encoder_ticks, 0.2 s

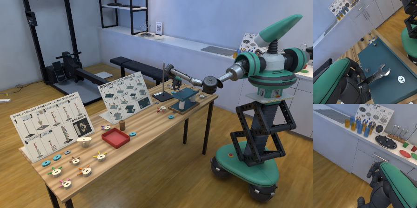R joints 113 78 -116 115 -134 63 -71, 546 -363 169, 27 22 -94, 64 -77 1, 34, tips 16 13 110, 15 80 110, 6 44 74, -10 40 66, -21 39 60. L joints -24 66 52 75 102 -98 -88, 316 609 163, 0 4 -100, -51 86 3, 3, tips 17 -34 106, 18 -58 108, 7 -45 63, -10 -43 56, -22 -42 51. Torso joints 214. Base. Camera -1167 1261 940, 83 -27 -49, -30 -95 1
3338,2937,725,3360,518,2761,1238,34,16,13,110,15,80,110,6,44,74,-10,40,66,-21,39,60,1775,2799,2638,2904,3208,928,1052,3,17,-34,106,18,-58,108,7,-45,63,-10,-43,56,-22,-42,51,214,0,0,2048

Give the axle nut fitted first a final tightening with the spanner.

3341,2940,726,3362,520,2763,1236,34,16,13,110,15,80,110,6,44,75,-10,40,65,-21,39,59,1774,2860,2584,2862,3256,895,930,0,18,-39,103,20,-52,105,7,-46,62,-10,-43,55,-22,-42,51,213,0,0,2048
